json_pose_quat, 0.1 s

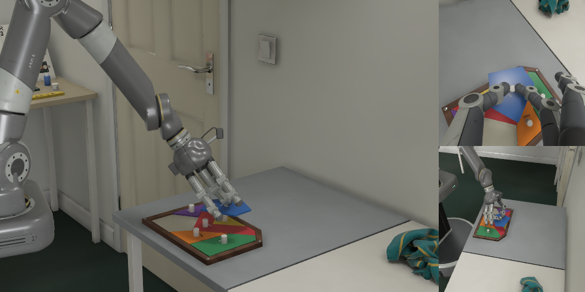R 606 -8 94, 54 -30 -79, -35 -93 11, 8, tips 0 -16 175, 30 95 177, 0 16 178, -30 95 176. Camera -61 -1603 812, 36 88 -32, 93 -38 0
{"arm": {"position": [0.606, -0.008, 0.094], "rotation": [0.110, 0.934, -0.149, 0.305], "gripper": 0.008, "thumb": [0.000, -0.016, 0.175], "index": [0.030, 0.095, 0.177], "middle": [0.000, 0.016, 0.178], "ring": [-0.030, 0.095, 0.176]}}

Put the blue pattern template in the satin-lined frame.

{"arm": {"position": [0.581, 0.009, 0.093], "rotation": [0.134, 0.919, -0.222, 0.295], "gripper": 0.000, "thumb": [0.000, 0.005, 0.165], "index": [0.030, 0.095, 0.176], "middle": [0.000, -0.018, 0.160], "ring": [-0.030, 0.096, 0.176]}}
